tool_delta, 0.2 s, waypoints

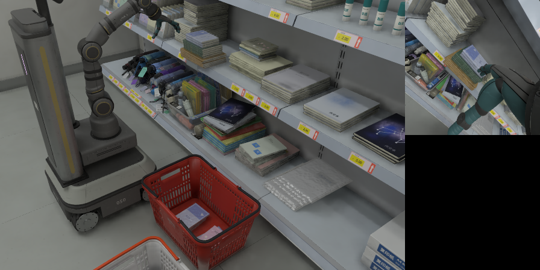R -174 595 1723, 4 100 0, 81 -3 58, 81, tips 13 -28 93, 17 107 93, 4 106 95. Base. Camera 1378, 0 56 83, 100 0 0

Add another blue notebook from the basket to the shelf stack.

R500499500500500500500t500499499i500500500m500500500 B445491504
